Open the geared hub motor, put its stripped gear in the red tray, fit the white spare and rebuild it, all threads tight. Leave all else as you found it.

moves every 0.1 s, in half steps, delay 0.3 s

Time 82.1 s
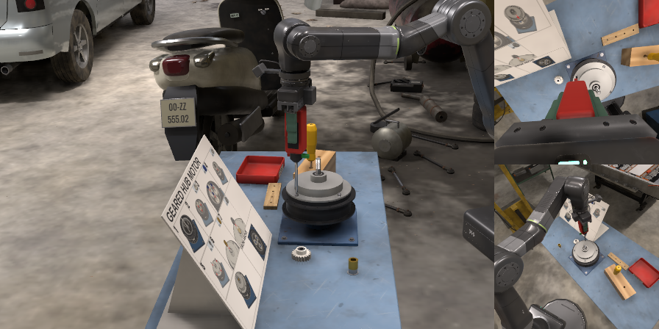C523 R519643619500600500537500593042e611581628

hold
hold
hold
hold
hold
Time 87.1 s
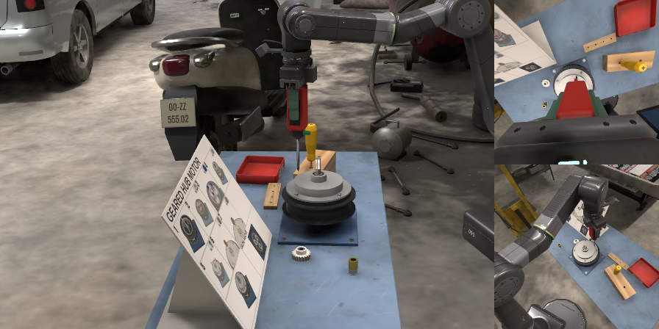C523 R522638642500600500537500593042e614578637

R503510500
R501508499
R501510499
R503510500
R503506500
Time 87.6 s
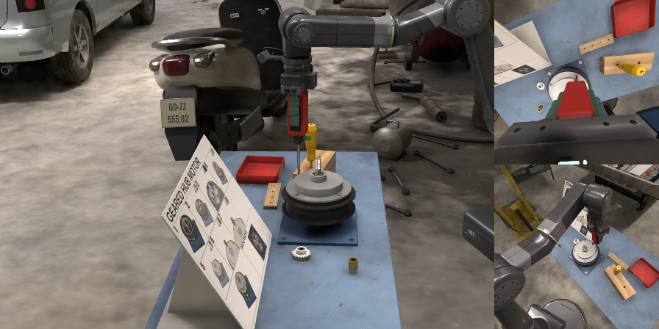C523 R522642644500600500537500593042e614578638

hold
hold
hold
hold
hold
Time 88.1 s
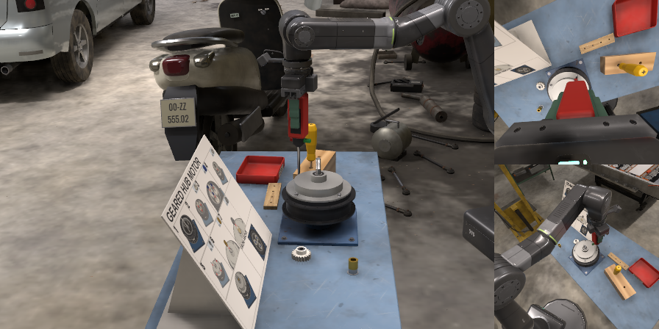C523 R522644644500600500537500593042e614578638

hold
hold
hold
hold
hold
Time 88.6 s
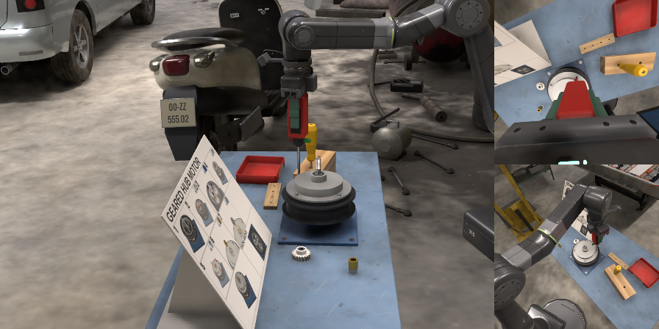C523 R522643644500600500537500593042e614578638

hold
hold
hold
hold
R501508499
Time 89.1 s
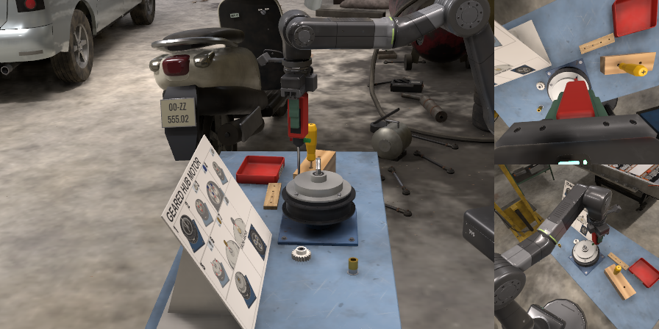C523 R522643644500600500537500593042e614578638

R501512499
R501516499
R500518500
R500520500
hold
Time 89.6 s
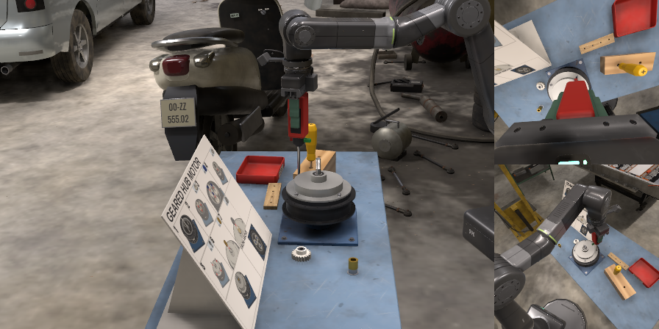C523 R522643644500600500537500593042e614578638

R500520500
hold
R500520500
hold
hold
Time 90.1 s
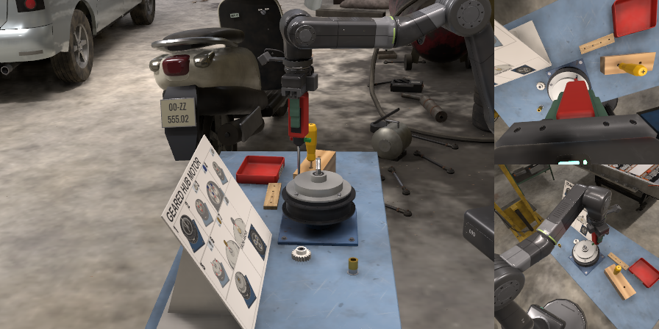C523 R522643644499600500537500593042e614578638

hold
R500520500
hold
hold
R500520500
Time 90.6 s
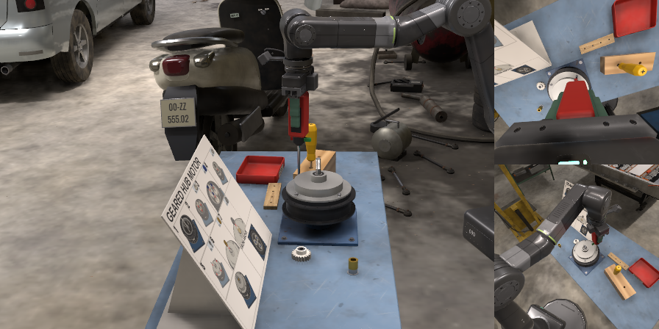C523 R522643644499600500537501593042e614578638

hold
hold
hold
R500518500
hold
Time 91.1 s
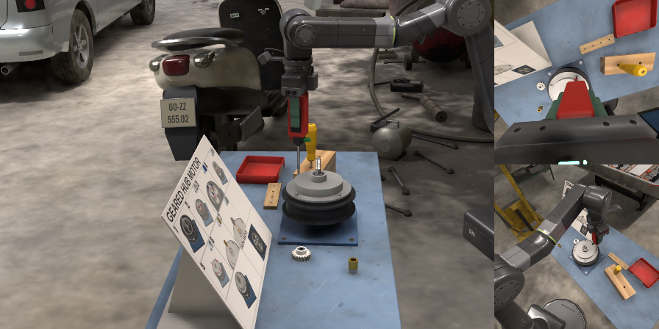C523 R522643644499600500537501593042e614578638

hold
hold
hold
hold
hold
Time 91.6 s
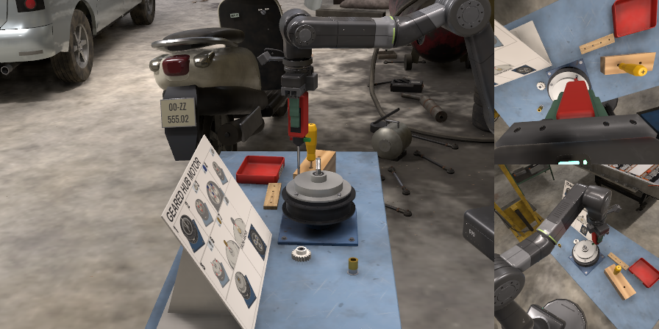C523 R522643644500600500537500593042e614578638

hold
hold
hold
R500504500
R500488500
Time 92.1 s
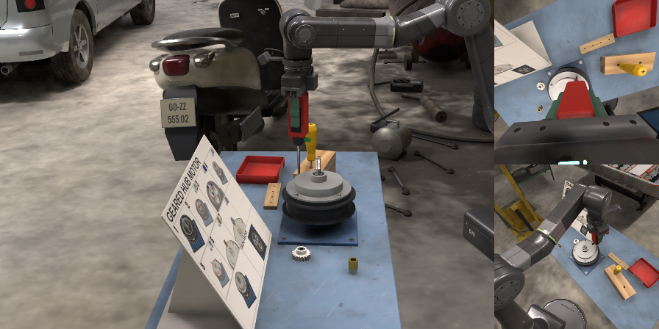C523 R522643644500600500537500593042e614578638

R501468499
R504452499
R507458501
R511472505
R530480518
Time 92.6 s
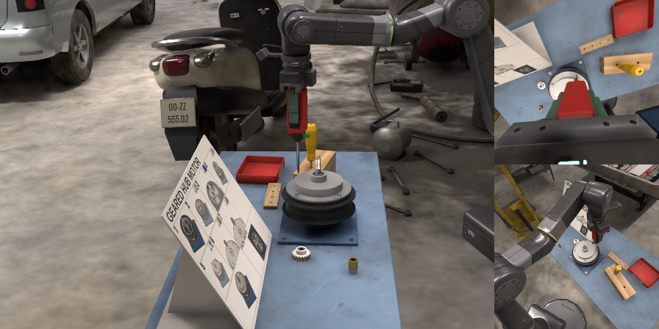C523 R522637644500600500537500593042e614578638

R550482534
R569494552
R576508568
R571514579
R561514587
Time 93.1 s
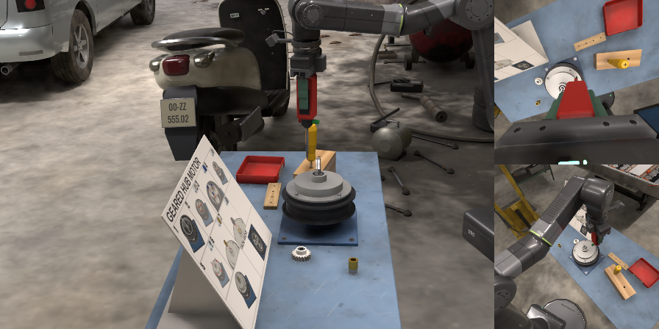C523 R532633652500600500537500593042e624573641

R546516594
R530516601
R510518604
R496520605
R485526599
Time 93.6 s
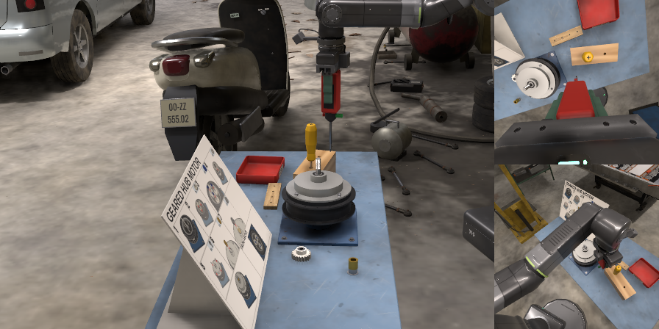C523 R545638674500600500537500593042e634569647

R478532590
R477540567
R484542543
R493530519
R499516504
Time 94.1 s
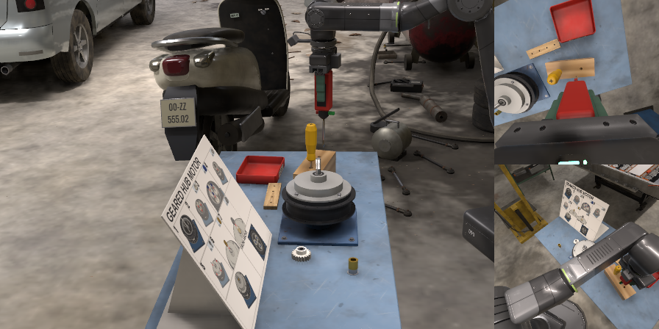C523 R542646701500600500537500593042e625573657

R501506499
hold
hold
hold
hold
